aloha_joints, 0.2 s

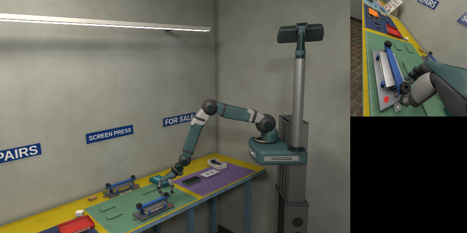R joints -3 65 95 -18 12, 662 49 82, 3 13 -99, 99 -12 1, 42, tips 15 18 125, 21 76 125, 4 75 125. Torso joints 873. Base. Camera 465 1653 871, 7 -98 -19, -100 -7 -4
[-0.045, 1.135, 1.650, -0.314, 0.209, 0.44, 0.015, 0.018, 0.125, 0.021, 0.076, 0.125, 0.004, 0.075, 0.125, 0.873, 0.000, 0.000, 0.000]

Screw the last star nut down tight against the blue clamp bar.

[-0.074, 1.132, 1.639, -0.307, -0.246, 0.44, 0.015, 0.018, 0.125, 0.021, 0.076, 0.126, 0.004, 0.075, 0.125, 0.873, 0.000, 0.000, 0.000]
